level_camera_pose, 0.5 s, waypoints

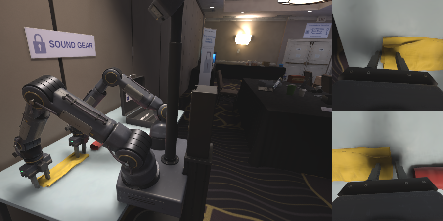R -485 601 879, -2 100 -6, 30 6 95, 41. L -556 601 648, 2 100 7, 29 -7 96, 45. Base. Camera 615, 1 33 94, 100 -4 0
R379650470498600494530506595041 L361650412502600507529493596045 B500500500

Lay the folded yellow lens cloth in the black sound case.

R378651466498600492529509595001 L362651416503600508529492595011
